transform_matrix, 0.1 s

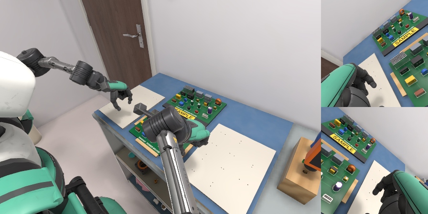R 466 -248 127, 0 -1 -100, 100 0 0, 25, tips 15 19 124, 15 74 125, 6 43 75, -10 40 66, -22 39 59. L 465 91 127, -1 0 -100, -100 -1 1, 25, tips 15 -19 124, 15 -75 126, 7 -44 74, -10 -40 66, -22 -39 60. Base. Camera 216 -425 551, 51 57 -64, 69 -72 -10
right matrix: 0.002 1.000 0.001 0.466 1.000 -0.002 -0.007 -0.248 -0.007 0.001 -1.000 0.127; gripper: 0.025; thumb: 0.015 0.019 0.124; index: 0.015 0.074 0.125; middle: 0.006 0.043 0.075; ring: -0.010 0.040 0.066; little: -0.022 0.039 0.059
left matrix: 0.012 -1.000 -0.006 0.465 -1.000 -0.012 -0.004 0.091 0.004 0.006 -1.000 0.127; gripper: 0.025; thumb: 0.015 -0.019 0.124; index: 0.015 -0.075 0.126; middle: 0.007 -0.044 0.074; ring: -0.010 -0.040 0.066; little: -0.022 -0.039 0.060
base: 0.000 0.000 0.000

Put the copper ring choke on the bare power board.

done
